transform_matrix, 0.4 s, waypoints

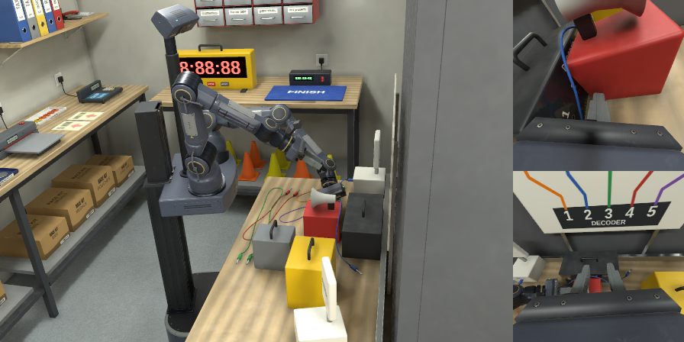R 506 -360 1150, 80 -14 -58, -17 -98 0, 32. L 584 -225 850, 5 -85 -52, -88 21 -42, 0. Base. Camera 344 -2006 1957, -3 89 -45, 100 0 -8
right matrix: 0.571 -0.173 0.803 0.506 -0.097 -0.985 -0.143 -0.360 0.815 0.004 -0.579 1.150; gripper: 0.032
left matrix: -0.469 -0.882 0.051 0.584 -0.483 0.208 -0.850 -0.225 0.739 -0.424 -0.524 0.850; gripper: 0.000
base: 0.000 0.000 0.000

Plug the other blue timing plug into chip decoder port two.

right matrix: 0.570 -0.173 0.803 0.506 -0.096 -0.985 -0.144 -0.360 0.816 0.005 -0.578 1.150
left matrix: -0.469 -0.882 0.053 0.580 -0.485 0.206 -0.850 -0.239 0.738 -0.424 -0.524 0.840
